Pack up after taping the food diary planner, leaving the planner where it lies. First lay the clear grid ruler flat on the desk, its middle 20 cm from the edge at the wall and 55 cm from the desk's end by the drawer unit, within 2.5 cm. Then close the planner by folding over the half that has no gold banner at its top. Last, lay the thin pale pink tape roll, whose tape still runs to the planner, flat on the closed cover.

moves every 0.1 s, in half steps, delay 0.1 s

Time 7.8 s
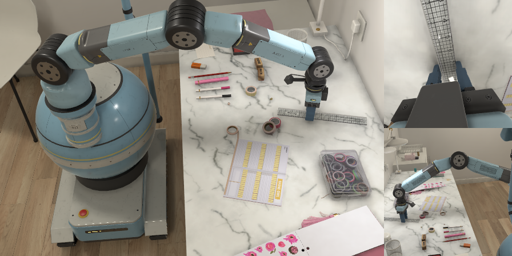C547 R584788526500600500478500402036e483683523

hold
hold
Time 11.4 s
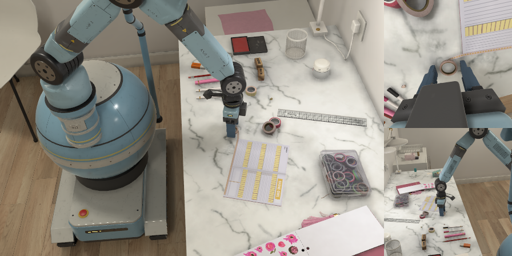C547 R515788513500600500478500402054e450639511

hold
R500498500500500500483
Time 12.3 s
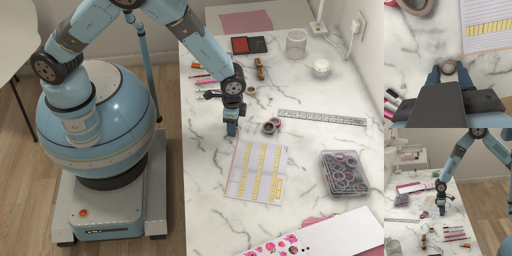C547 R515788513500600500478500402039e450639511

R500498500
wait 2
R498480488
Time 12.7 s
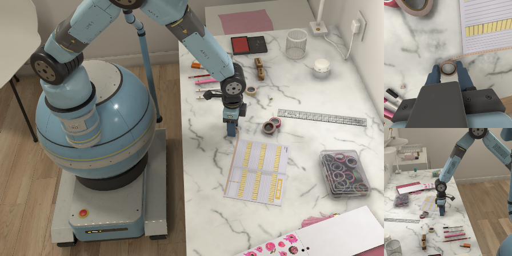C547 R515788513500600500478500402039e450639511

R498462475
R498450464
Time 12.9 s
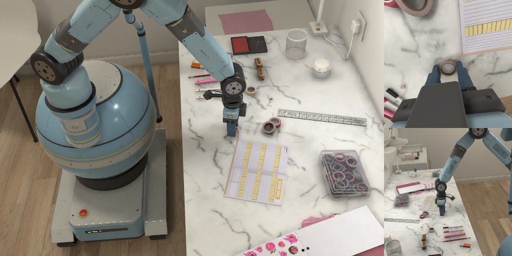C547 R514785511500600500478500402039e447637510

R498450460
R498446471
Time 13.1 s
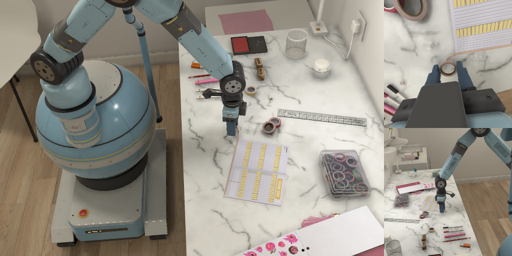C547 R514780507500600500478500402039e443634508

R495444482
R495436482
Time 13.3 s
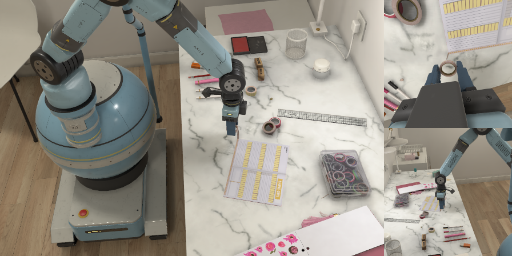C547 R514775504500600500478500402039e440632508

R493430475
R492426464
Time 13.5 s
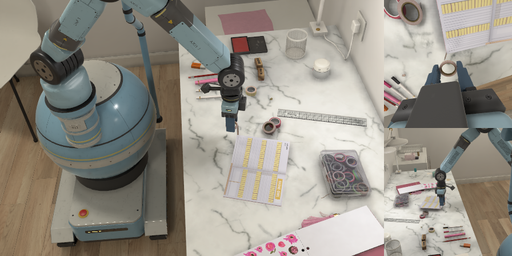C547 R513768502500600500478500402039e435628508

R489426454
R485432443
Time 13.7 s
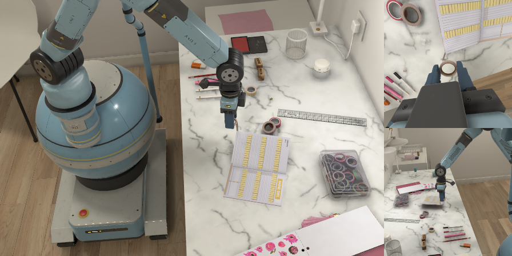C547 R512760498500600500478500402039e430625507

R484438436
R483448429
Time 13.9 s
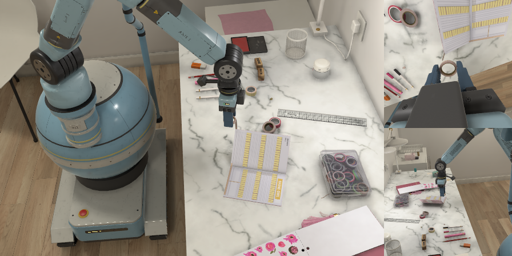C547 R511753491500600500478500402039e426623506

R484456427
R482466427
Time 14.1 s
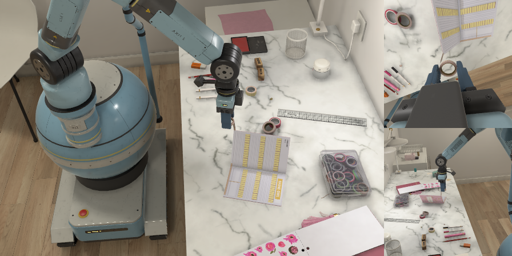C547 R509748484500600500478500402039e422622504

R482476427
R483488429
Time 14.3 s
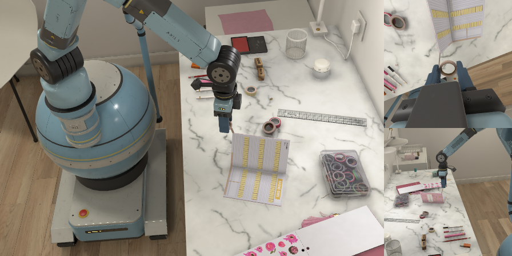C547 R507745476500600501478500402039e420622501

R485498435
R485510443
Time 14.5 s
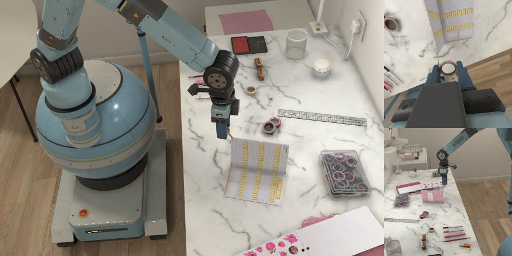C547 R506744468500600501478500402039e419623498

R487522449
R493534451
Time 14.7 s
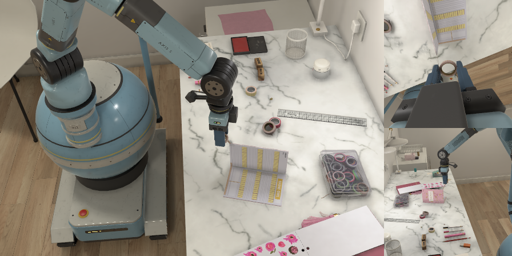C547 R504746462500600501478500402039e419624495

R498542449
R500550450
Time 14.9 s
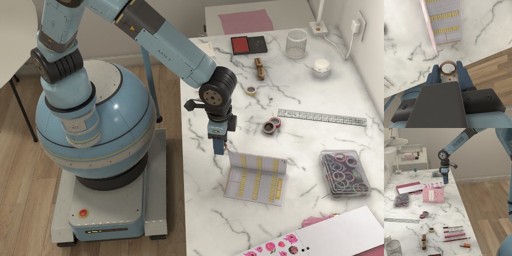C547 R503750457500600501478500402039e421628491

R502554455
R503556464
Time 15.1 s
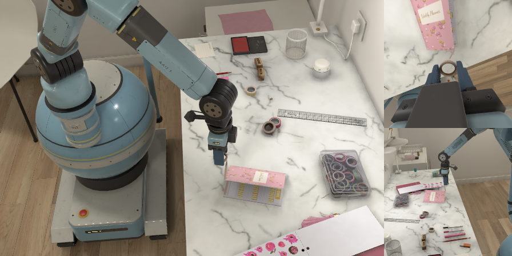C547 R504756451500600501478500402039e423631487

R503556473
R504550482
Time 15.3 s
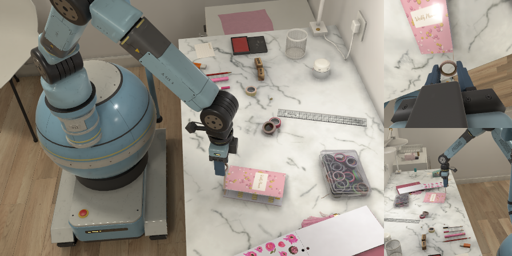C547 R504763448500600501478500402039e426635483

R505544489
R505536493
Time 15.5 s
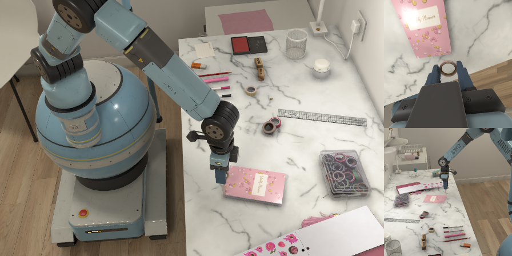C547 R504768446500600500478500402039e428638481

R505530498
R513522506
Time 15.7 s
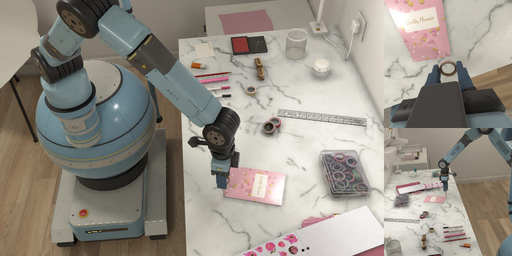C547 R505772445500600500478500402039e430640480

R521522511
R527528514
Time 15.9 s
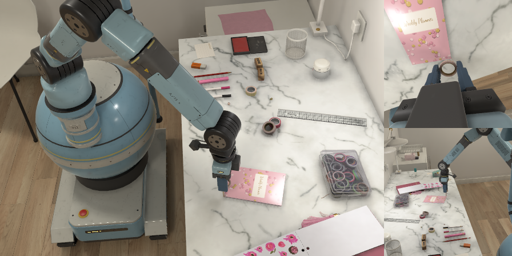C547 R507775446500600500478500402039e432642480

R529534515
R531538518
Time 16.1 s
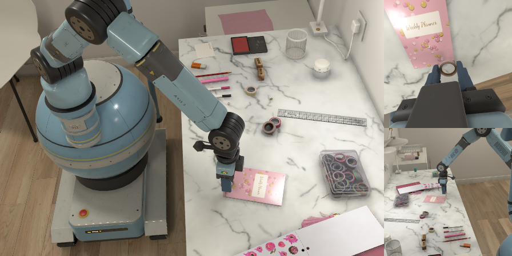C547 R509778447500600500478500402039e435645480

R531536518
R523530512
